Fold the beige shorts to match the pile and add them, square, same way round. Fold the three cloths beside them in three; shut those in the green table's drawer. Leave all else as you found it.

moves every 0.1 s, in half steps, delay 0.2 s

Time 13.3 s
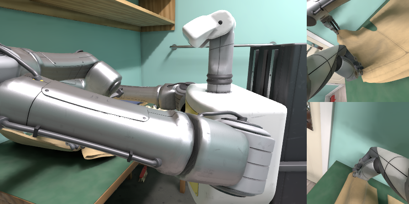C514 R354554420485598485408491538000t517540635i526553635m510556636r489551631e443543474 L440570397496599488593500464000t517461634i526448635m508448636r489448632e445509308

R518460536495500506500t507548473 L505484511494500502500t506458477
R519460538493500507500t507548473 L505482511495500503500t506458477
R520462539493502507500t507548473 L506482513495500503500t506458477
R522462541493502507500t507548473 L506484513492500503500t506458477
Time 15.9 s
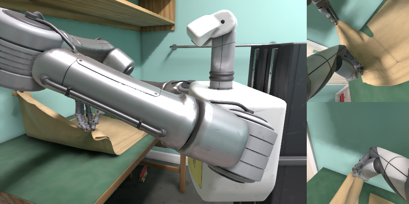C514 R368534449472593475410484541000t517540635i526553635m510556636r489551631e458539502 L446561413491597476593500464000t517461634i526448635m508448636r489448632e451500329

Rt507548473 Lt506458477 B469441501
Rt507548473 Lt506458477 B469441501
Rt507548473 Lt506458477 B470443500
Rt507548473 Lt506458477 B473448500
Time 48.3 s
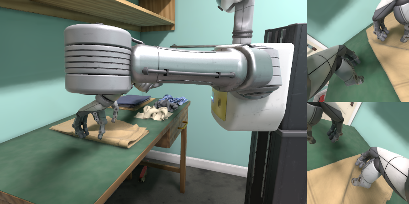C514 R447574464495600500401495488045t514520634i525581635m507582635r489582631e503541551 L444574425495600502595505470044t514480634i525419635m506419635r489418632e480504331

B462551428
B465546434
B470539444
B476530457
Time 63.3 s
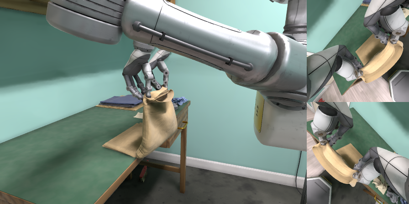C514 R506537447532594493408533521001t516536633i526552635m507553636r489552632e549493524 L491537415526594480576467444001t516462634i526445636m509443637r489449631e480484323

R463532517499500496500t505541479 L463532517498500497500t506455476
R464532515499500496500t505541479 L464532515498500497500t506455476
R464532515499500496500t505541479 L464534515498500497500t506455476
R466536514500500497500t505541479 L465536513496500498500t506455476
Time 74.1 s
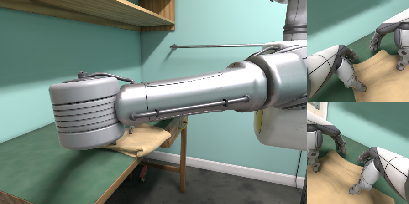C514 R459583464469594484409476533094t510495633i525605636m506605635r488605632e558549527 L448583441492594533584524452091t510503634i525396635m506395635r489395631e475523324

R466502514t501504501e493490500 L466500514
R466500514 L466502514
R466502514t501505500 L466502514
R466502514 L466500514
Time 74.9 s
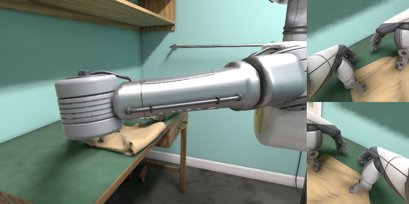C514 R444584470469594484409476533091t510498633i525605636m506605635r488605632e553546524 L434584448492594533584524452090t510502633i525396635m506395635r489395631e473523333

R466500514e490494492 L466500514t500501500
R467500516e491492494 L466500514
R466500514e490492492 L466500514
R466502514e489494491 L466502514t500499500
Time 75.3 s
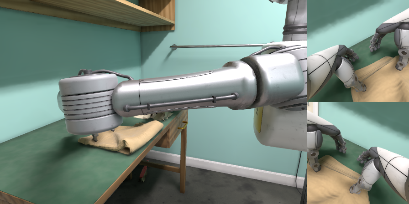C514 R437584474469594484409476533091t510498633i525605636m506605635r488605632e550545522 L426584451491594533584525452091t510503634i525396635m506395635r489395631e472523337

R466496514t500502501 L466496511
R469488515 L469490512
R475482510t500502501 L473482510
R480478507 L480478509
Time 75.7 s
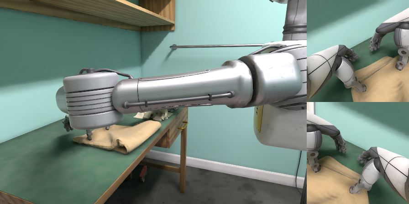C514 R430583477469594484409476533091t510498634i525605636m506605635r488605632e547543520 L419583454491594533584525452091t510503634i525396635m506395635r489395631e472523343

R485478503 L486478505
R490482502t500501500 L492484503
R494490502t500499500 L494490499
hold
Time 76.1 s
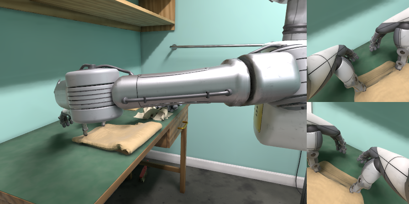C514 R426579479469594484409475533090t510499634i525605636m506605635r488605632e544540518 L415579456491594533584525452090t510502634i525396635m506395635r489395631e471521346

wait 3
Rt500500499
R503498498t500499499i500499500m500498500 L502498496t500498500i500502500m500502500r500502500
R510492498502500499500t500502500i500495500m500495500r500496500 L507492493499500498500t501495500i500505500m500505500r500506500
R519482499502500496500t501506500i500492500m500492500r500493500 L515482487498500497500t501492500i500508500m500508500r500509500
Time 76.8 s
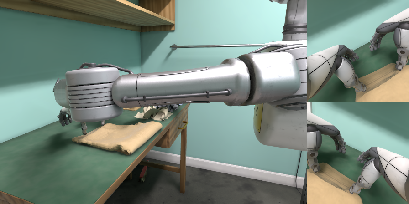C514 R425578479469594485409475533091t510498634i525605636m506605635r488605632e544539518 L415578456491594534584525452090t510502634i525396635m506395635r489395631e471521346

R530472498501500494500t502509500i500490500m500490500r500490500 L523472481495498496500t502490500i500510500m500510500r500510500
R538466498501500492500t502511500i500490500m500489500r500489500 L530466476495498496500t502489500i500511500m500511500r500511500
R543468499501500492500t502511500i500490500m500489500r500489500e519464531 L535468473494498495500t502489500i500511500m500511500r500511500
R547474497502500489500t502511500i500490500m500489500r500489500e520470528 L539474472491500494500t502489500i500511500m500511500r500511500
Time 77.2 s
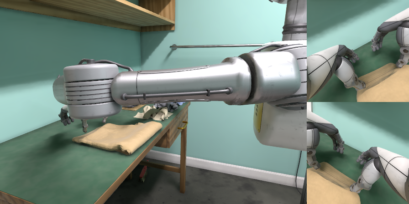C514 R429575479471594485408477533077t511504634i525597636m506597635r488598632e545537520 L417575455493595532585523452074t511494634i525404635m506404635r489404631e471518344

R551486496502500489500t502511500i500489500m500489500r500489500e525478529 L542484473489500495500t502490500i500511500m500511500r500511500
R554494494505500489500t502510500i500489500m500489500r500489500 L545494473489498495500t501491500i500511500m500511500r500511500
R554500494505502489500t501509501i500489500m500489500r500489500 L545500473490498497500t501491500i500505500m500507500r500505500
R553502492505502489500t501509501i500494500m500495500r500494499 L545500473490498497500t501493500i500505500m500505500r500505500
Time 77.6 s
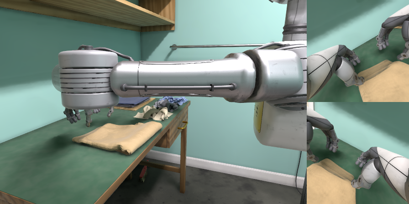C514 R438570480477596486407482533050t513517634i525584636m506583635r488584632e548531525 L425570449495596526586518452046t513481634i525418635m506418635r489418631e472512339

R556504492505502489500t500499500m500499500r500496499 L545502471489498498500t500498500i500504500m500504500r500503500
R556502492506502491500t501510497i499492498m500496499r500498500 L546502472489500498500t500498500r500503500
R555504491506502491500t500502500i500498500m500498500r500499500e520486518 L545504473489500498500t500494499i499504499m500502499e501480502
R554504489505502489500t501507499i500497499m500499499 L546504475490498497500t500501500i500501500m500501500
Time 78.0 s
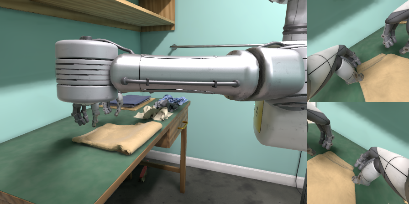C514 R450570479483598490407487534031t515527635i525574636m506574635r488574631e552529529 L434570444496598520587513453030t515472634i525426635m506426635r489426631e472509335

R554506489505502489500t501513497i499494498m500497499 L546506475490498497500t499500500i500501500
R554508489505502489500t500499500i500502500m500501500 L546508475490498497500i500499501m500500501
R552510488506500491500m500501501 L544508476490498497500i500499500
R552510488506500491500 L544510476490498497500
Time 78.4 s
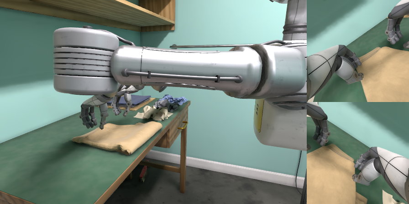C514 R461571478489599494407491535019t516534633i525568634m506571634r488573631e556526532 L444571439498599513588508453026t515471634i525429635m506428635r489427631e473505333

R552512488506502491500 L544512476489500498500
R551514489504502492500 L543514477490500500500
R545514488504502492500 L539514480492498499500
R541512488504502492500e511496509 L536514482493498497500
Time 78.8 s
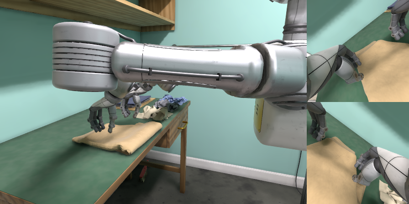C514 R472573476494600498407495535026t515530634i525572635m506572635r488573631e558527534 L453573434499600506588504453027t515471634i525428635m506428636r489427631e473504332

R532510490 L528510488
R523508491502500496500 L519508489496500498500
R514504495 L511504492
R505502497
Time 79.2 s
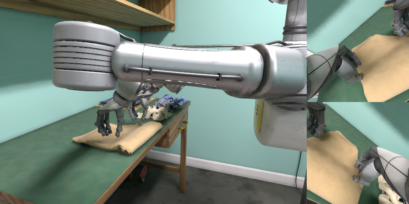C514 R480576475498600500407498536026t515530634i525572635m506572635r488573631e559527535 L460576431500600502589501454027t515471634i525428635m506428636r489427631e473504332

L500502497
hold
hold
hold
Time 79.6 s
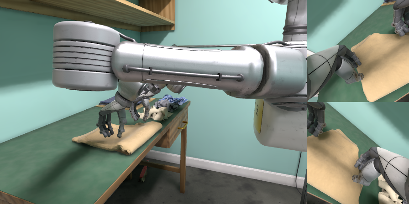C514 R482576474499600501407499536026t515530634i525572635m506572635r488573631e559527535 L461576430500600501589500454027t515471634i525428635m506428636r489427631e473504332

R500506497 L500506497
R499514498 L499514498
R499524498 L498524497
R497528500 L498528497
R499530498 L498530497
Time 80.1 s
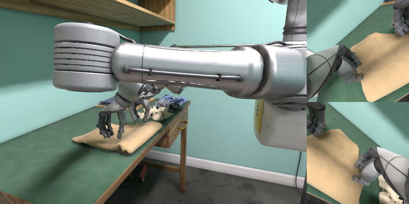C514 R482578474499600501407499536026t515530634i525572635m506572635r488573631e559528535 L461577430500600500589500454027t515471634i525428635m506428636r489427631e473505332

R499528498 L498530497
R500526497 L500528497
R500524497 L500524497
R500520497 L500518497
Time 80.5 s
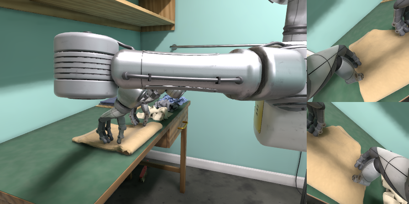C514 R481583475499600501407499536026t515530634i525572635m506572635r488573631e560531535 L460583430501600500589500454027t515471634i525428635m506428636r489427631e473508333

R500514497 L500514497
Rt500499501 L500508497
R502506499
hold
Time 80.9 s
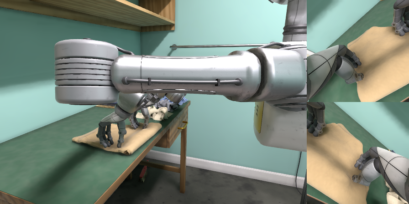C514 R481587475499600501407499536026t515529634i525572635m506572635r488573631e560534534 L460587430500600501589500454027t515471634i525428635m506428636r489427631e472510333

Ri500500501 Lt500500501m500499499
hold
R503506498 L502504496
R507506495t500499500i500501500 L507504495
R513506494e509494506 L511504492
R518506490e513500508 L516502488
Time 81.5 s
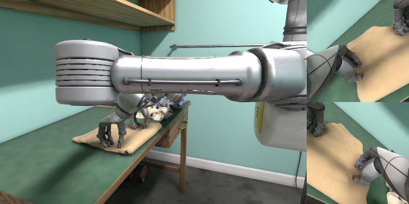C514 R481587474499600501407499536026t515530634i525572636m506572635r488573631e560534534 L461587430500600501589500454026t515470635i525428635m506427635r489427631e472511333

R521504488e513502508 L521502488
R522506487t499497500 L521504488t500502500
R522504487 L521502488t500503500
R524504488t499496501i500498500 L522502487i500502500
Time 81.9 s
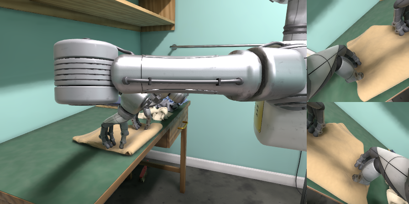C514 R484587473499600501407499536026t515531634i525574636m506573635r488573631e561534535 L463587429500600501589500454026t515469634i525427635m506427635r489427631e473510332

R522506489t499496501m500499500 L521502488t499504500
R519506489i500497499 L519504489i500503500
R515506490m501498500 L516504491
R513506491t499496501 L513502491t499503501
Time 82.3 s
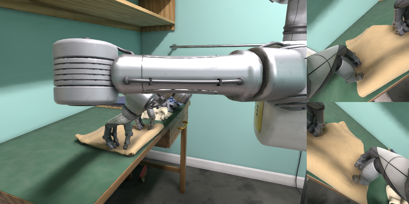C514 R488587472499600501407499536027t515530634i525574636m506573636r488573631e562535535 L467587427500600501589500454027t515470634i525427636m506427635r489427631e473510331

R511504492 L510502493
hold
Rt499494501m499499500 Li499503499
Rt499494500
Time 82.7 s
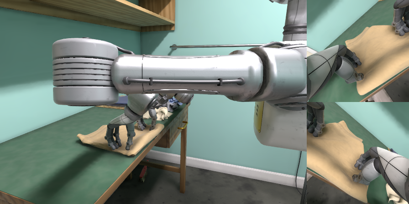C514 R490587471499600501407499536025t515531634i525572635m507572635r488573631e562535535 L469587426500600501589500454027t515471634i525427636m506427635r489427631e473510331

Rm499500499
Ri500498500
Li500501500
R508506494499500498500t500499500i500499500r500499500 L508504494
R511506492t500505499i500497499m500499500r500495500 L513504491499500498500
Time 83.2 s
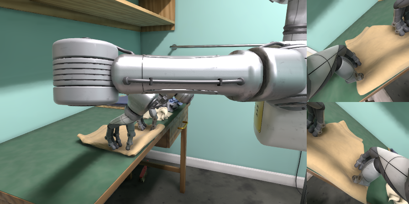C514 R490587470499600501407499536028t515528634i525572635m506572635r488573631e562535535 L469587426500600501589500454026t515471634i524429635m506427635r489427631e473510331

R518504490499500496500t501510498i499495499m500498500 L518502487m500501501
R521504488t501512497i499493498m500496499r500496500 L521502488498500497500t499503500
R524504486499500496500t500509498 L522504487
R524504486t499503500i500497500r500498500 L525504487498500497500i501501500
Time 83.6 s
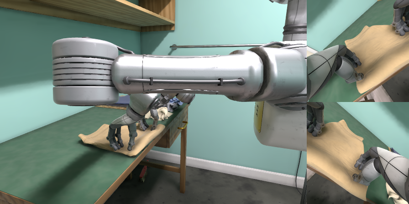C514 R492587470501600500407500536020t516535632i525570635m506571635r488568631e562535535 L471587425501600500589500454026t515471634i524428635m506427635r489427631e473510330

R522504487498500497500t499497501i500500501m500499500 L525504487498500497500
R522504487499500496500t498495502m500500501r500498500 L525504487498500497500t499504500
R521504488499500496500t498494502r500498500 L522504487499500496500m500502499
R519504489499500496500r500498500 L521504488499500496500i500501499
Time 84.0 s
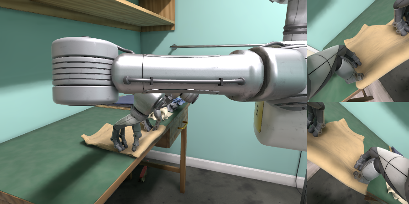C514 R496587468502600499407502537012t517540632i524568635m506569634r488566631e562536535 L476587423502600499589497454026t515470634i525428636m506427636r489427631e473510330

R515504490r500498500e510498508 L516504488
R511506492t499496501e510498508 L513504491
R508506494t499496501e510498508 L508504494499500498500t500499500i499502500r500503500
Ri501500500r500499500 Lt500493498i499505499m500502499r500506500
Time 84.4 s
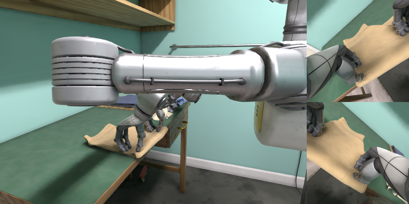C514 R499587466504600499407504537014t517537633i524568635m506569635r488564631e562536535 L479587421504600499589496454027t515472634i525428635m506428635r489427631e473510329

Rt499496501 L502504496t501487497i499508498m500504499r500506500
Lt501488497
Rt499496501i500501500 Lt500492498
Lt499498500i500502500r500502500
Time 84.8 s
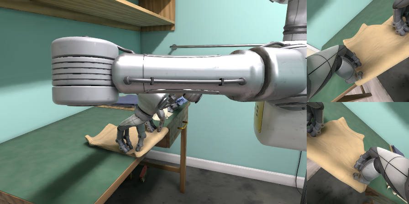C514 R500587466504600499407504537016t516536633i525568635m506569635r489564631e562536535 L480587421505600498589495454016t516464632i524433634m506430634r489433631e473510329

R503494498 L499492496t499503502i500500501
R503480498501500502500 L498478494502500503500t498505502r500502500
R501462502503500508500 L496460491502500506500m500501501r500502500
R499450506506500515500 L490446485503500508500t499503501r500502500e505458489
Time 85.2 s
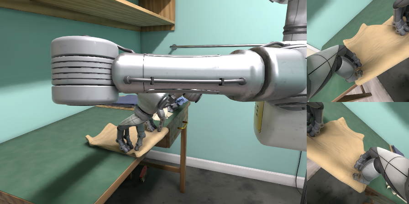C514 R500586466504600499407504537017t516535633i525568635m506569635r489563631e562535535 L480586421505600498589495454013t517462632i524434634m506432634r489435631e473509329

R496452512508498519500t500498501i500501501m500501501r500503500 L482440478t499504501i500496501m500498501r500499500
R494460516509498520500t499496500i500504500m500504500r500509500 L475442468502500503500t499506501i500494501m500496500r500491500
R492470520508498521500i500503500m500503500r500509500 L471450462
R491476521508500521500 L468458454
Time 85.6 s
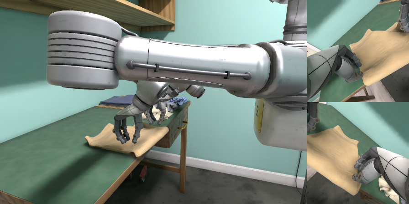C514 R499577468493600503407493536021t515532634i525569635m506569635r488565631e563532537 L477575418500600500589500454019t516467634i524432635m506431635r489436631e475502325

R490482524508500519500 L465466451
R488484525508500519500 L463470448
R488488528507500517500e535492519 L462476446
R487492526506498515500e538496520 L462480446
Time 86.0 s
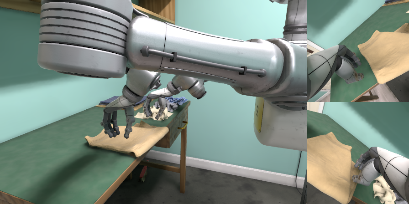C514 R496572474479597508409478534027t515529634i525572635m506572635r488573631e567531539 L470567409500600500589500454026t515471634i524428635m506428635r489428631e480496313

R487494526505498514500e539502517 L465486447
R489498522506500513500e533504516 L468492451
R491500519504500509500 L474498460
R493500515503500508500 L478500469
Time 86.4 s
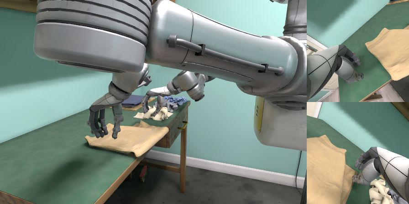C514 R493570480469594512411467533027t515529634i525572635m506572635r488573631e573531542 L463563399500600501589500454026t515471634i524428635m506428635r489428631e487493301

R496500508 L488500479
hold
hold
hold
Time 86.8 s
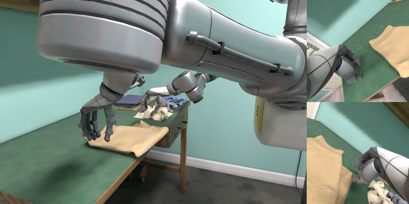C514 R492570483465593513413462532027t515529634i525572635m506572635r488573631e576531543 L459563393500600501589500454026t515471634i524428635m506428635r489428631e491493295

B498500500
B489499500
B475497500
B459495500
B447493500
